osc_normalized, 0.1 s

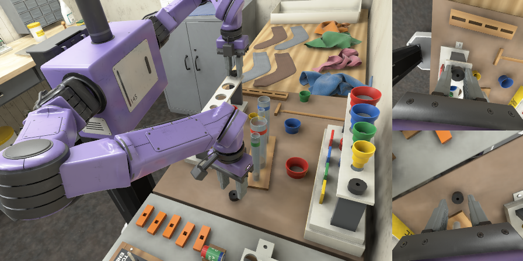R 453 -205 45, 0 1 -100, -92 39 0, 42. L 375 202 153, 0 0 -100, 99 -14 0, 27. Base. Camera 579 -599 583, -35 70 -63, 93 32 -16

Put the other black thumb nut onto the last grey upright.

[0.002, 0.000, -0.041, 0.000, 0.000, 0.000, 0.10, 0.000, 0.000, 0.000, 0.000, 0.000, 0.000, 0.55, 0.000, 0.000, 0.000]
